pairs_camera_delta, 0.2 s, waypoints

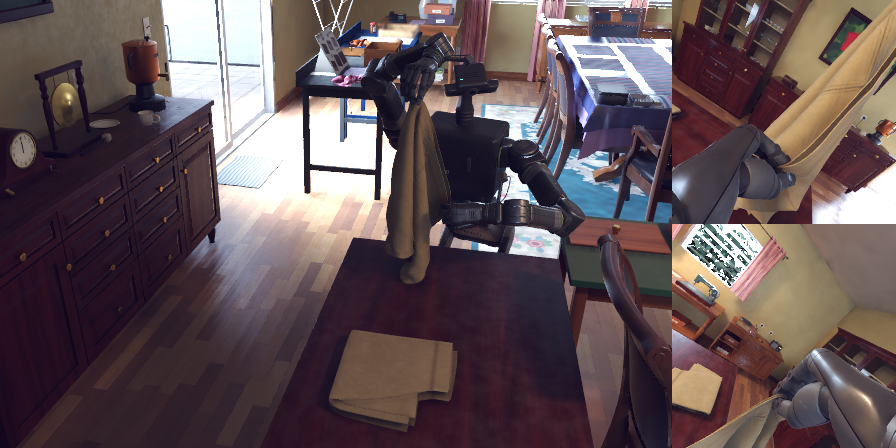R 225 -343 1764, -30 95 -3, -34 -14 -93, 0, tips 15 37 125, 21 50 126, 3 48 126, -13 47 122, -28 49 109. L 324 -45 1876, -36 -6 93, 93 -12 35, 0, tips 16 -40 125, 22 -53 126, 6 -50 127, -12 -47 122, -28 -49 110. Base. Camera 1026, 0 -90 -44

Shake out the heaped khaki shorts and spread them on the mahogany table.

R: position x=-11 y=-6 z=+3 rotation rx=+0.6 ry=-0.1 rz=-0.6 thumb thumb_x=+5 thumb_y=+36 thumb_z=-18 index index_x=-3 index_y=-21 index_z=-11 middle middle_x=+2 middle_y=-10 middle_z=-6 ring ring_x=+0 ring_y=+0 ring_z=+0 little little_x=+0 little_y=+0 little_z=+0 | L: position x=+4 y=-10 z=-10 rotation rx=-3.5 ry=-1.5 rz=-2.6 thumb thumb_x=+4 thumb_y=-37 thumb_z=-19 index index_x=-3 index_y=+21 index_z=-9 middle middle_x=-1 middle_y=+14 middle_z=-7 ring ring_x=+0 ring_y=+0 ring_z=+0 little little_x=+0 little_y=-1 little_z=+0
